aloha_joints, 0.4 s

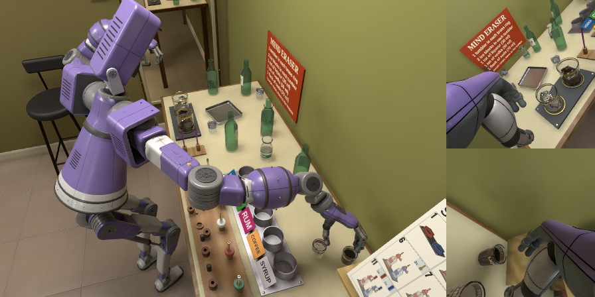R joints 114 98 -97 67 47 -55 35, 292 -822 120, -30 -34 -89, 58 -81 12, 65, tips 15 7 124, 21 87 125, 3 86 125, -13 87 122. L joints 89 78 -32 109 109 -86 -20, 430 310 271, 0 0 -100, -61 79 0, 40, tips 15 -19 125, 24 -74 125, 6 -75 125, -10 -40 66. Torso joints 419. Base. Camera -255 -922 956, 49 54 -69, 71 -70 -4
[1.550, 1.365, -0.552, 1.897, 1.896, -1.506, -0.352, 0.42, 0.015, -0.019, 0.125, 0.024, -0.074, 0.125, 0.006, -0.075, 0.125, -0.010, -0.040, 0.066, 1.995, 1.716, -1.692, 1.175, 0.828, -0.957, 0.604, 0.67, 0.015, 0.007, 0.124, 0.021, 0.087, 0.125, 0.003, 0.086, 0.125, -0.013, 0.087, 0.122, 0.419, 0.000, 0.000, 0.000]

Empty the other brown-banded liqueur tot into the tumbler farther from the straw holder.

[1.550, 1.365, -0.552, 1.896, 1.896, -1.506, -0.352, 0.42, 0.014, -0.019, 0.125, 0.024, -0.074, 0.125, 0.006, -0.075, 0.125, -0.010, -0.040, 0.066, 1.910, 1.569, -1.730, 1.062, 0.646, -0.958, 0.548, 0.68, 0.015, 0.007, 0.124, 0.021, 0.087, 0.125, 0.003, 0.086, 0.125, -0.013, 0.087, 0.122, 0.419, 0.000, 0.000, 0.000]
